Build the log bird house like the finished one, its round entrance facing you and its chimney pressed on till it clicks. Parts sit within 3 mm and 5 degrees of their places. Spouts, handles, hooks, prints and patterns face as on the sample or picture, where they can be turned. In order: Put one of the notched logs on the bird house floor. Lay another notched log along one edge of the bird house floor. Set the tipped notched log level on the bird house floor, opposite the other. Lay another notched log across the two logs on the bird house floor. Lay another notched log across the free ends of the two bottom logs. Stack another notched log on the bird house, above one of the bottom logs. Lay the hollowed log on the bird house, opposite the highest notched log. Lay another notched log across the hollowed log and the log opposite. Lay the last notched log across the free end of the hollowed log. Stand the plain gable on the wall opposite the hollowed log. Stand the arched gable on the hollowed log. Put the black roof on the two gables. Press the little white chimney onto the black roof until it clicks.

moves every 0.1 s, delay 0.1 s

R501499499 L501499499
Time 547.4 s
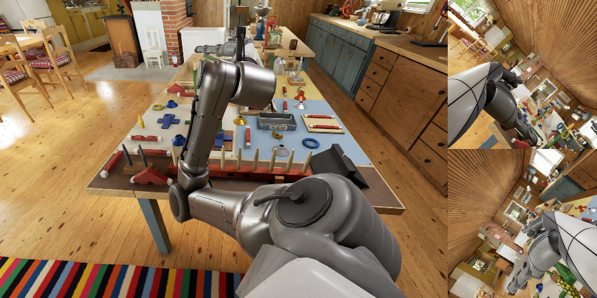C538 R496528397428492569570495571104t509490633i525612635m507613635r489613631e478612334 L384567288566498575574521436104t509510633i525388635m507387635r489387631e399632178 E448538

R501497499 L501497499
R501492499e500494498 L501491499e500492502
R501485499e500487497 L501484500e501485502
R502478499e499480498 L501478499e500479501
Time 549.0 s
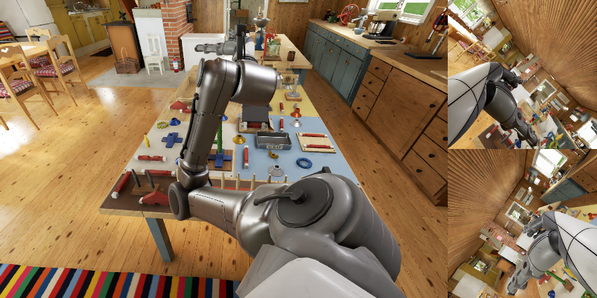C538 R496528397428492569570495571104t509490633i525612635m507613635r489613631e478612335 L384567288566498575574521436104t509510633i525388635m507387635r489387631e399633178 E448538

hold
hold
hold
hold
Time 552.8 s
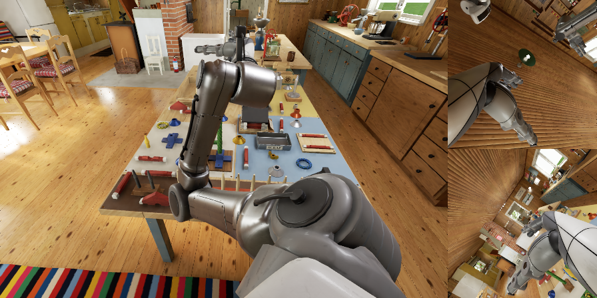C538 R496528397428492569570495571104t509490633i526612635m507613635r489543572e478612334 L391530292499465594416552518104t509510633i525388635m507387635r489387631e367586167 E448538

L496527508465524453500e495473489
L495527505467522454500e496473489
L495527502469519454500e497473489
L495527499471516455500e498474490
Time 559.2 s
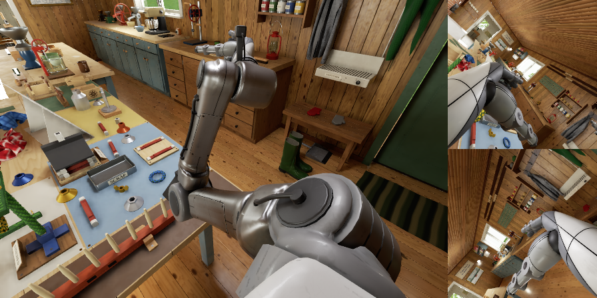C538 R496528396428492569570495572104t509490633i526612635m507613635r489543572e477612333 L385567288566498575574521436104t509510633i525388635m506387635r489387631e367549148 E448538

B505498470
B504499480
B502500490
hold
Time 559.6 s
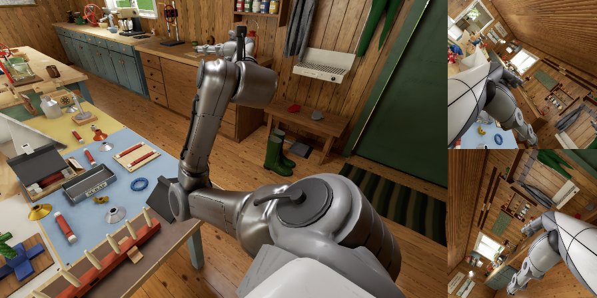C538 R496528396428492569570495572104t509490633i526612635m507613635r489543572e478612334 L384567288566498575574521436104t509510633i525388635m506387635r489387631e366549150 E448538

hold
hold
hold
hold
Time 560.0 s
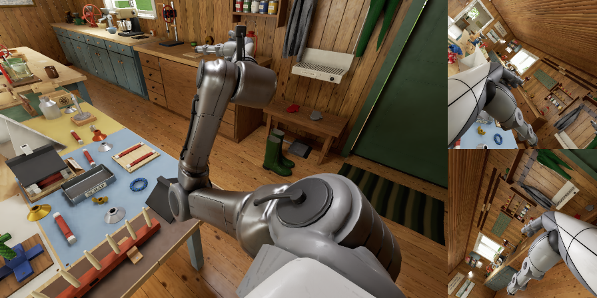C538 R496528396428492569570495571104t509490633i526612635m507613635r489543572e478612334 L384567288566498575574521436104t509510633i525388635m506387635r489387631e366549152 E448538

E503500
E520500
E549500
E583499
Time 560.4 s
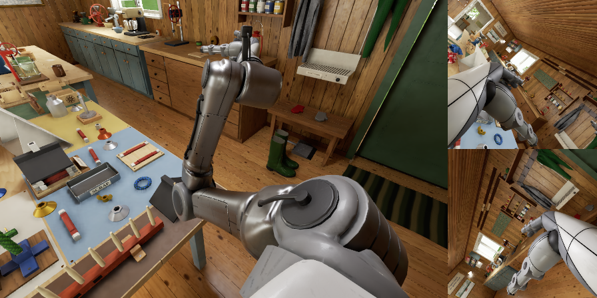C538 R503528396432492572573495568104t509490633i526612635m507613635r489543572e483612335 L387567293569498572571521433104t509510633i525388635m506387635r489387631e363549157 E451538

E611499
E628499
E630499
E616499
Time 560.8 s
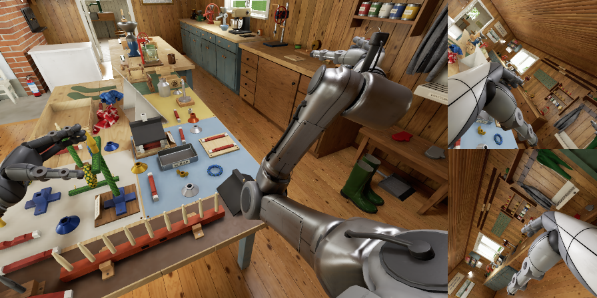C538 R580528376472492596596495528104t509490633i526612635m507613635r489543572e534612330 L430567337594498533533521408104t509510633i525388635m506387635r489387631e346549227 E478538

E588499
E552499
hold
hold
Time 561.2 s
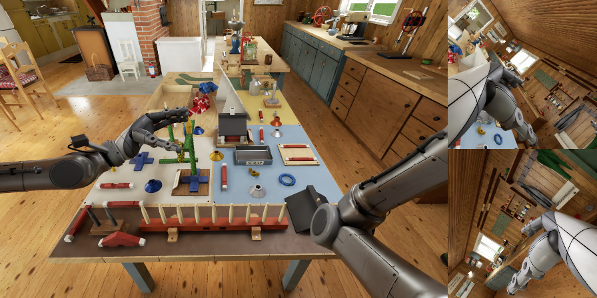C538 R628528337508492599600495491104t509490633i526612635m507613635r489543572e569612311 L474567354600498497497521402104t509510633i525388635m506387635r489387631e357549282 E499538

hold
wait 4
Lr500503500
Lr499526500
Li501500500r499558481
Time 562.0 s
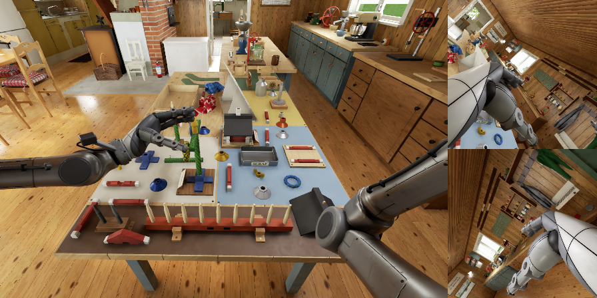C538 R630528334510492599599495490104t509490633i526612635m507613635r489543572e571612309 L476567354600498495496521402104t509510633i525388635m506387635r489389631e357549284 E500538

Lr500562454
Lr501538446
Lr502513464
Lr501502487
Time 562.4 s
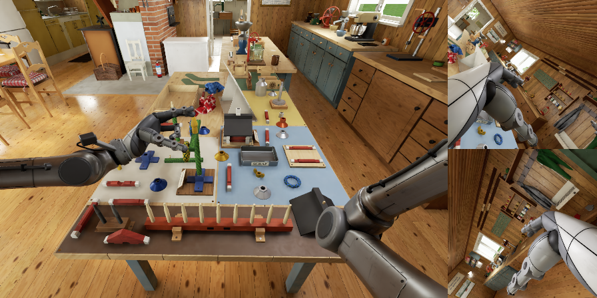C538 R630528334510492599599495490104t509490633i526612635m507613635r489543572e571612309 L476567354600498495496521402104t509510633i526388635m506387635r488456582e357549284 E500538

Lr501500493
R500499499
R497495503500498498500
R489487513499494495500
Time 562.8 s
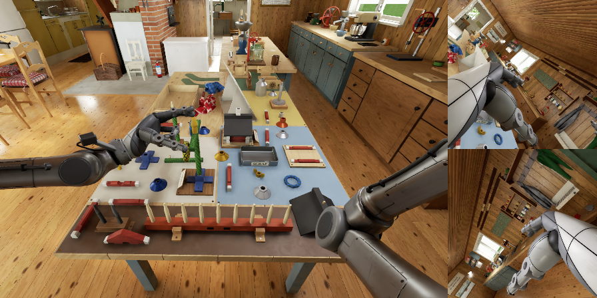C538 R630528335509492599599495490104t509490633i526612635m507613635r489543572e570612309 L476567354600498495496521402104t509510633i526388635m506387635r490456572e357549284 E500538

R477476526498489490500
R464465537498484484500
R448456545497480478500e512481511
R431452551495476473500e515475513
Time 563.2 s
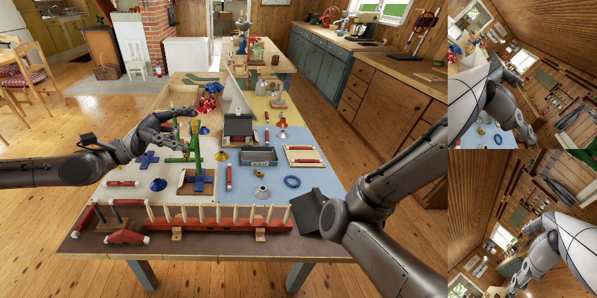C538 R617516349489496599597476509104t509490633i526612635m507613635r489543572e572607312 L476567354600498495496521402104t509510633i526388635m506387635r490456571e357549284 E500538

R415454552494472468500e516469514
R401460549493470464500e517465514
R393472544492469461500e520462513
R390487538491468459500e521458512
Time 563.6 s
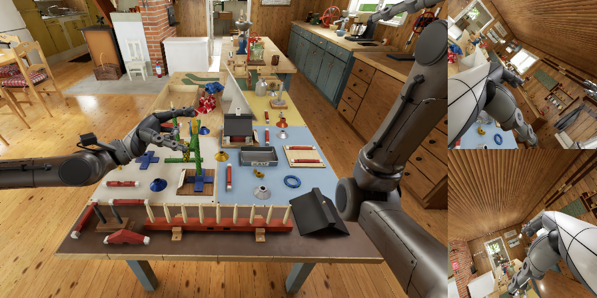C538 R576499371455522586562439549104t509490633i526612635m507613635r489543572e579594319 L476567354600498495496521402104t509510633i526388635m506387635r490456571e357549284 E500538

R395505531489469458500e520455510
R406522524487470459500e520453507
R423537518485472461500e522452503
R446546513484475465500e523454499
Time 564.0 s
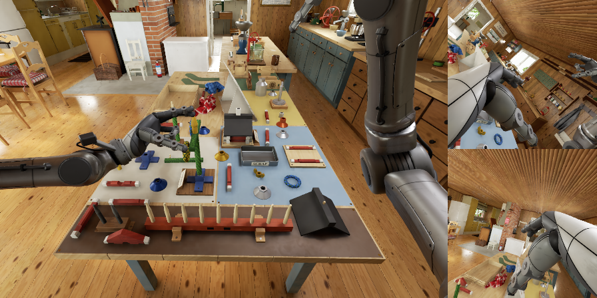C538 R532506384451568554491434575104t509490633i526612635m507613635r489543572e588573323 L476567354600498495496521402104t509510633i526388635m506387635r490456571e358549284 E500538

R468550509482477470500e523453496
R487549506480481475500e521456494
R504544503480485481500e519460491
R515537501481488486500e517463490
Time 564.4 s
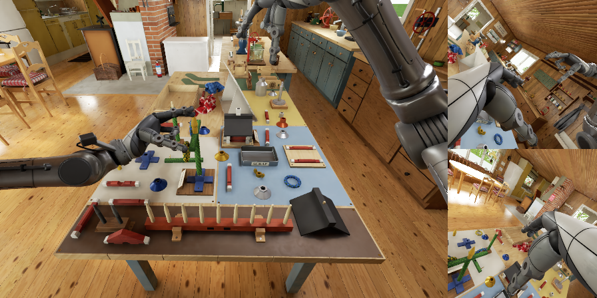C538 R520529387476595518445471578104t509490633i526612635m507613635r489543572e598552322 L476567354600498495496521402104t509510633i526388635m506387635r490456571e358549284 E500538

R523528499483491491500e516466489
R526520497485493495500e516470488
R526514497488496497500e512477489
R523508497490498499500e508480491
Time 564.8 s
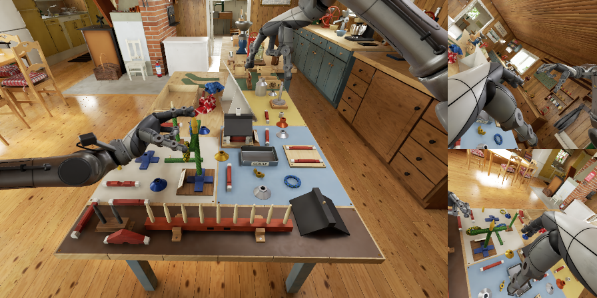C538 R530542386488599491433498574104t509490633i526612635m507613635r489543572e605538317 L476567354600498495496521402104t509510633i526388635m506387635r490456571e357549284 E500538

R518505497493498500500e505487494
R513501498496499500500e503491496
R507500498498500500500e500496499
R502499498499500500500
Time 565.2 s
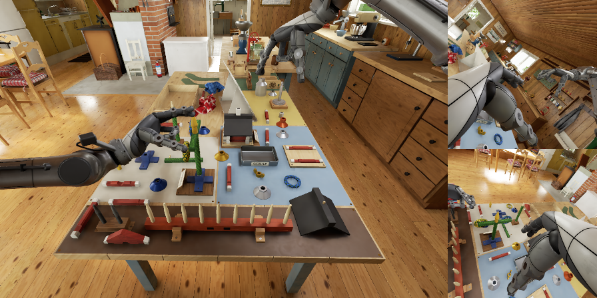C538 R537544385488598482431505572104t509490633i526612635m507613635r489543572e609531313 L476567354600498495496521402104t509510633i526388635m506387635r490456571e357549284 E500538

hold
hold
hold
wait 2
R501499497
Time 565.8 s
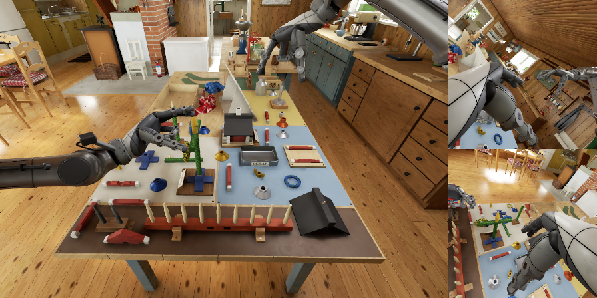C538 R537543385488597481431506572104t509490633i526612635m507613635r489543572e609530313 L476567354600498495496521402104t509510633i526388635m506387635r490456571e357549284 E500538

hold
hold
hold
R497509500501498500500t501505501i500497501m500497500 L495498505500500504500t501495501i500503501m500503500
R493521502503495499500t501508501i500493501m500494500 L490497511499499508500t501492501i500507501m500506500
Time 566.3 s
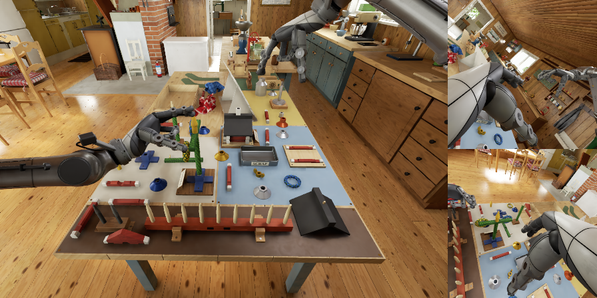C538 R537544385489598481431506572104t509490633i526612635m507613635r489543572e609530313 L476567354600499495496521402104t509510633i526388635m506387635r490456571e357549284 E500538

R489533504505492498500t502510500i500490500m500491500 L484497518498499512500t502490500i500510500m500509500
R487541505506490497500t502510500i500490499m500490500 L479496524498499515500t502490500i500510500m500510500
R485545505506489497500t502510500i500491499m500489500 L477497526499499517500t502490500i500509499m500511500
R484547505506489497500t502510500i500491500m500489500e492524508 L477498526499498517500t502490500i500509500m500511500
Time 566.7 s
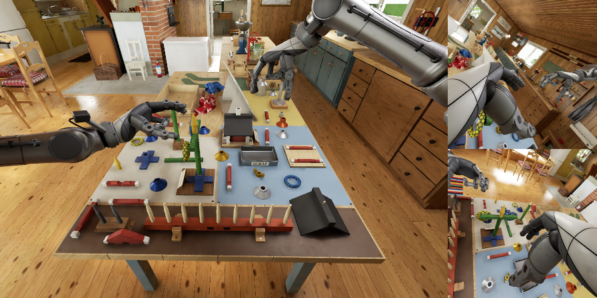C538 R532560387494599487422504563082t511503634i526600635m506602635r489543572e608538315 L468566364598518496493517402082t511497634i526400636m506398635r490456571e357542281 E500538

R485548506506489497500t502510500i500490500m500489500e492524506 L477505524498498517500t502490500i500510500m500511500
R485547506506489497500t502511500i500490500m500489500 L477512520498498518500t502489500i500510500m500511500
R485547506506489497500t502510500i500489500m500489500 L476519517498498518500t502490500i500511500m500511500
R485547505507489497500t502509500i500489500m500489500 L477522513499499518500t502491500i500511500m500511500
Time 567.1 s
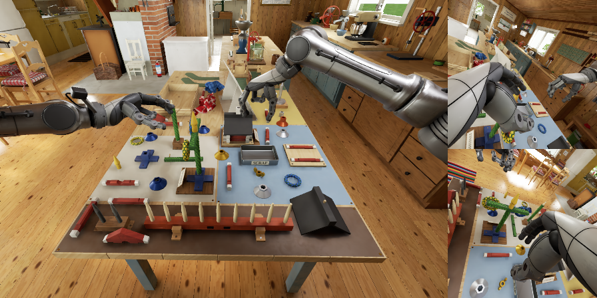C538 R525580391501600495413503549056t513516634i526587635m506588635r489543572e605547318 L458570374591542498491513401056t513484634i526413636m506413635r490456571e358533281 E500538

R485548505507489498500t501509500i500489500m500489500 L478525511498499518500t501491500i500511500m500511500
R485547505507489498500t501509500i500493500m500493500 L478525510498498518500t501491500i500505500m500507500e511479511
R486547505507489497500t501503500i500495500m500495500 L478525507498498518500t501497500i500505500m500505500e513475511
R486547505507489497500t500502500i500496500m500496500 L479526504498499518500t500498500i500504500m500504500
